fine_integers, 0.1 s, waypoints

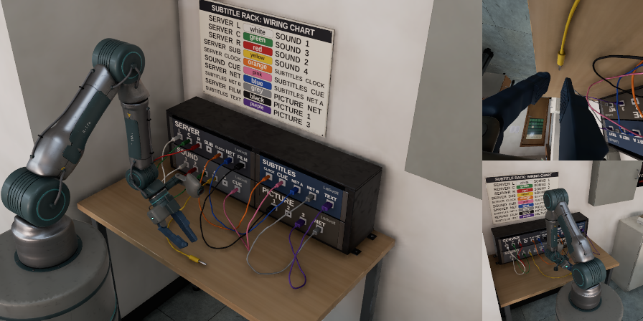R 371 -227 78, -3 -68 -73, 96 -22 16, 23. Base. Camera -738 -980 1170, 76 40 -52, 46 -89 -1
37080,-22675,7811,19952,14911,-6281,2294,0,0,0

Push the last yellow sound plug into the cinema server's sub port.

37139,-22833,7226,19678,14790,-6498,2294,29,-9,-5
